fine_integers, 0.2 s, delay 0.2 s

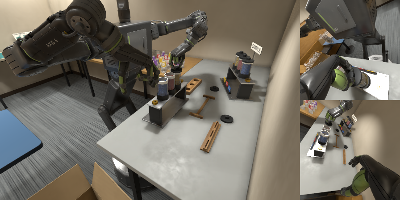R 401 -371 365, 0 -1 -100, 46 89 -1, 77, tips 15 1 124, 24 92 125, 6 93 126, -10 40 66, -21 39 59. L 296 94 260, -3 2 -100, 71 70 -1, 14, tips 14 -32 123, 23 -61 125, 6 -61 125, -10 -43 56, -22 -42 51. Base. Camera 683 -686 573, -52 67 -53, 81 58 -6
40142,-37068,36512,-7387,-30502,106,7658,1485,91,12443,2399,9238,12547,639,9260,12551,-968,4042,6624,-2140,3908,5923,29597,9440,25956,-11922,-28632,-139,1411,1406,-3183,12349,2274,-6082,12491,557,-6106,12455,-991,-4275,5570,-2173,-4170,5062,0,0,0

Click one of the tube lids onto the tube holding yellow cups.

40071,-37050,36537,-7386,-30500,110,7636,1522,76,12450,2396,9256,12545,633,9292,12539,-969,4042,6635,-2121,3910,5929,29536,9516,24832,-11925,-28637,-138,0,1622,-6274,10957,2076,-4454,11874,528,-4592,11731,-1024,-4217,5593,-2108,-4090,5112,5,5,0
